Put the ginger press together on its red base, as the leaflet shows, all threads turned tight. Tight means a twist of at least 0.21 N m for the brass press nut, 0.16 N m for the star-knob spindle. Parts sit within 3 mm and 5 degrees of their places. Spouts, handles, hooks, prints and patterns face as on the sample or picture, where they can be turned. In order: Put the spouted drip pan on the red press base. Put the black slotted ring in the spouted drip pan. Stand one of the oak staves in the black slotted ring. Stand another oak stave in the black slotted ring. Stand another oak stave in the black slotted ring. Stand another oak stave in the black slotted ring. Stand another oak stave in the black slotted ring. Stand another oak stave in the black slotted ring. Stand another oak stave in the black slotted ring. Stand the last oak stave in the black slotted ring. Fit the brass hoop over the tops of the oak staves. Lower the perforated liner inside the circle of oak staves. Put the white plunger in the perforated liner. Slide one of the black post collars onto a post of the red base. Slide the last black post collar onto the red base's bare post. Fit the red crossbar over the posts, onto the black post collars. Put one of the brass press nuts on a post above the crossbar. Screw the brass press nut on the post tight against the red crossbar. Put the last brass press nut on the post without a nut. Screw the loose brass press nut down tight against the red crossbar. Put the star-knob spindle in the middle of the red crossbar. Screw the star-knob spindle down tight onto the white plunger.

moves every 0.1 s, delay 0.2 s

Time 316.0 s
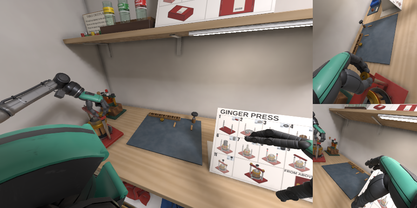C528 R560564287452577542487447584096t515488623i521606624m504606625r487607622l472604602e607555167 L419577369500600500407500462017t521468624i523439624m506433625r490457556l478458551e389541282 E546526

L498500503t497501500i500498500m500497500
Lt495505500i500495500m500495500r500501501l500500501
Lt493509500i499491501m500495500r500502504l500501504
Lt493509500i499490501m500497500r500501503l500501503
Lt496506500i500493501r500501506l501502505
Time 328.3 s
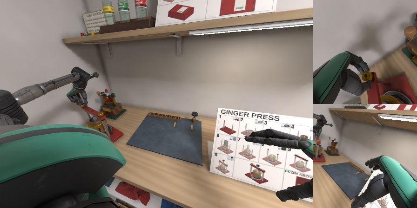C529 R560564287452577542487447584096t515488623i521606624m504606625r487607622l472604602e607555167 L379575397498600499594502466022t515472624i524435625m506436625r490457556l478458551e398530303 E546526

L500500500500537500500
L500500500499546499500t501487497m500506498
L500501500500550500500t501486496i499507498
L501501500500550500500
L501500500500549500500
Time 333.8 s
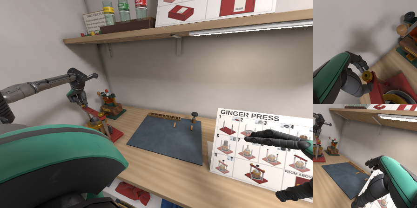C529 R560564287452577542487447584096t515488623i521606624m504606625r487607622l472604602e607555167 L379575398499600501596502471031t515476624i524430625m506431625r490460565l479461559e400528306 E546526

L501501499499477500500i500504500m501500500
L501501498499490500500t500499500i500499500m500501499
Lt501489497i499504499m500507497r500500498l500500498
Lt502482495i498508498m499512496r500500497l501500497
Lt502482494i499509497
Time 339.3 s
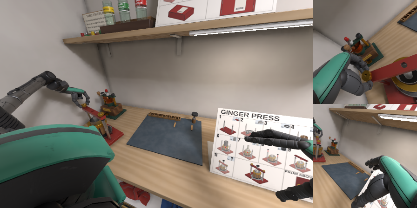C529 R560564287452577542487447584096t515488623i521606624m504606625r487607622l472604602e607555167 L378576397499600500477500403028t517474624i523431625m506431626r491460559l478460553e392534293 E546526

L502500501501452500500t499501500i500499500r500500504l501501503
L502500502501452499500r499500503
L501499501501450499500l500500502e510486519
L500500501500448500500r500500502
L500500501500446500500t500495500i500504500m500506499r500500502l500499502
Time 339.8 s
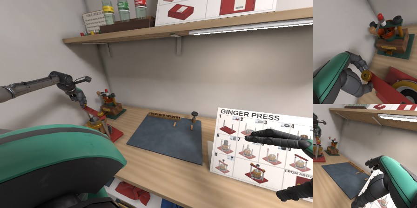C529 R560563287452577542487447584096t515488623i521606624m504606625r487607622l472604602e607555167 L379575397499600500560500420036t515478624i523427625m506428626r490460564l479462557e394522293 E546526

L501500501500445500500
L501500501500450500500i500504500
L501501500499459499500t500497500i500504500m500503500
L501502499499472499500t500497500i500504500m500499500
L501502499499486499500t500492498i500503499m500504499r500500499
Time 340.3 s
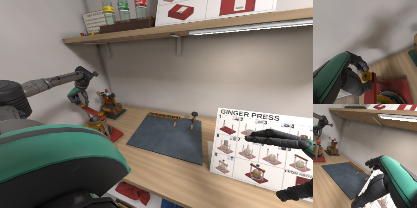C529 R560564287452577542487447584096t515488623i521606624m504606625r487607622l472604602e607555167 L378574398498600501600502499027t515474624i523432625m506432625r490460566l479461559e404528312 E546526

Lt502482494i499507497m500509496r500500497l500500498
Lt502480493i499509497m500511496l501500497
L500500499t502483495i499508498m500509497r500500497
L500499500500505500500t502482495i499509498m499510497r500500497l501499497
L500499500500517500500i499510498r500500497
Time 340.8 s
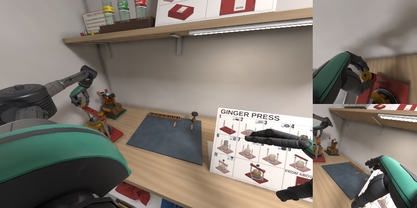C529 R560564287452577542487447584096t515488623i521606624m504606625r487607622l472604602e607555167 L379575398499600501598501517022t515470623i524434625m506434625r490460564l479461557e407531316 E546526

L500499500500531500500t502482494r500500497l500500498
L500499499500543500500t502481494r500500497l500500498
L500500499500551500500t502482494i498509497l500500498
L500500499500553499500t501484495i498508498m501508497r500499497l500499498
L500500500500553499500e483503465
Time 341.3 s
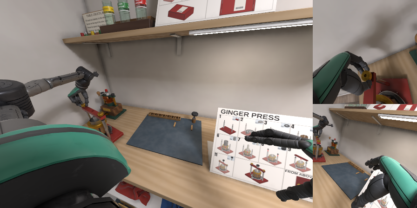C529 R560564287452577542487447584096t515488623i521606624m504606625r487607622l472604602e607555167 L379575398498600500595501468021t516471624i524434625m505435625r490460559l479460554e398522301 E546526

L500500500500551499500t500483495i499510498l500499499
L500500500501550499500
L500500500501548500500t500484495i499509497r500499499l500499499
L500500500500547500500t500485495i499508497
L500500501500548500500t500486496i499507498m500507498r499499499
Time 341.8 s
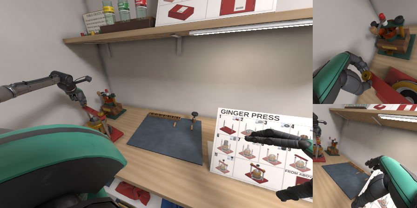C529 R560563287452577542487447584096t515488623i521606624m504606625r487607622l472604602e607555167 L379575397500600500530500405022t516471624i524434625m506435625r490459557l478459552e392528289 E546526

L501500501500549500500t500487496
L501500500501544501500t500494498i500503499m500503499r500499500
L501499500500536501500t500499500i500499500m500499500r501500500
L501500500500515501500t500501500
L501500500500490500500t500501500i500498500m500498500
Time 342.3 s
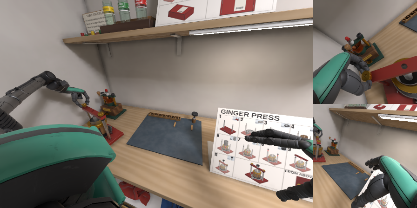C529 R560563287452577542487447584096t515488623i521606624m504606625r487607622l472604602e607555167 L378575397499600501452500412023t515472624i524434625m506435625r490458556l478458551e397537303 E546526

L500500499500469500500t500500499i500497500m500497500
L500500498499457500500t501502500i500495500m500495500
L501500499500452500500t501502500i500497500
L501499500501452500500t500503500r499501502l500501502
L501499501501453500500t500502500r499501504l500501503
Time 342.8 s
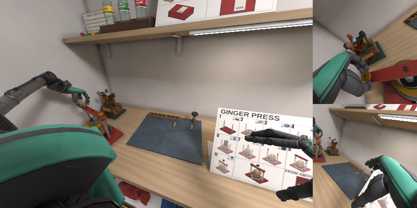C529 R560563287452577542487447584096t515488623i521606624m504606625r487607622l472604602e607555167 L379575397499600499488499401030t515475624i524430625m506430625r491458556l478458551e392532291 E546526

L501499501500452500500i500499500m500499500l501502506e507476506
L501500500500450500500t500501500r500501506
L500500501500448500500l500500503
L500500501500447500500t500498500i500502500m500503500r500500505l500501503
L500500501500446500500t500496500i500504500m500505500
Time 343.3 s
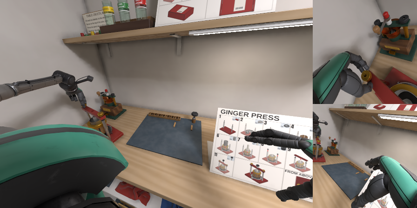C529 R560564287452577542487447584096t515488623i521606624m504606625r487607622l472604602e607555167 L379575397499600500568501427035t515478624i524428625m506428625r490460562l479460557e396520295 E546526

L500500501500447500500
L500501500500455500500t500497500i500504500m500505500
L501502499500467499500t500497500i500504500
L501501499499492499500m500501500
L501500500499518500500t499500500i500499500m500501499
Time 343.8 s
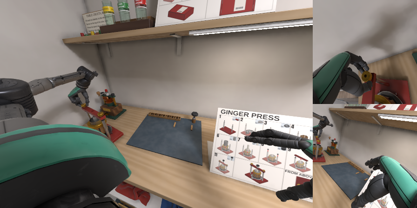C529 R560564287452577542487447584096t515488623i521606624m504606625r487607622l472604602e607555167 L378575398498600501600502506026t516474624i524433625m506433626r490460566l478461559e406527314 E546526

L501499499500538500500t500491498i499504499m500506498r500500499l500499499
L500499498500548499500t501481494i499509497m499512495r500500497l501499498
L500500498500553499500t502480494m499512496l501499497
L500500499500554500500t501479493i499510497m499512495r500500497
L500499499500552500500t501478492i498510497m500513495r500500497l500500498
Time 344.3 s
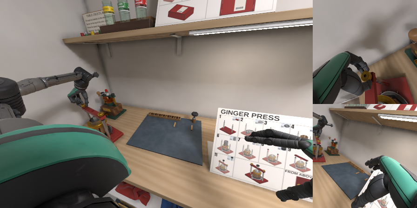C529 R560564287452577542487447584096t515488623i521606624m504606625r487607622l472604602e607555167 L379576398499600500590501457021t516470623i524435625m506434625r490460564l479460558e398520299 E546526

L499499499500550499500t500478492r500500497l500500498
L499499499500549499500t500479493r500500497l500500498
L499499500501548500500t499481493i499509497m500512495r500500497l500499498
L499500500501548500500t499482494i499509498m500511496l500499498
L499500500500549499500t498484494i499507498m500510496r500499497l500499498
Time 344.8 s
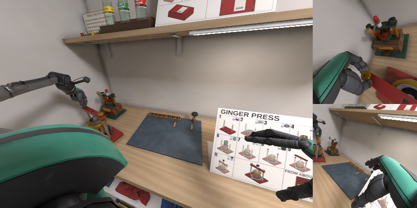C529 R560564287452577542487447584096t515488623i521606624m504606625r487607622l472604602e607555167 L379576397499600500521500402020t517470624i523436624m506434625r490460560l479460554e392528290 E546526

L499499501500546499500t499491497i499504499m500506498r500500499
L499499501500539500500t500498500i500501500m500501500r500500501l500501501
L500499501500524500500t501500500i500499500m500499500l500500501
L500500500500500500500t499501500i500498500m500498500l500500501
L500500500500477499500t499501500i500498500m500497500l500500501
